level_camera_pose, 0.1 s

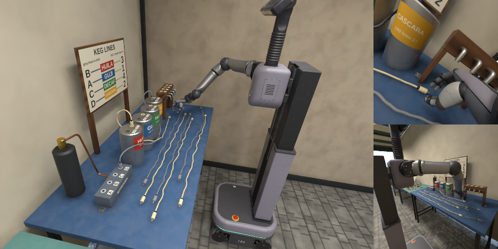R -48 655 1395, -30 94 -16, -90 -22 38, 19, tips 13 24 105, 20 55 106, 5 55 106, -8 34 56. Base. Camera 726, 3 48 88, 100 -5 0
R488664599470594484410478538019t500500500i500500500m500500500r500500500 B500500500

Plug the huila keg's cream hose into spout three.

R486666599470594484410478537019
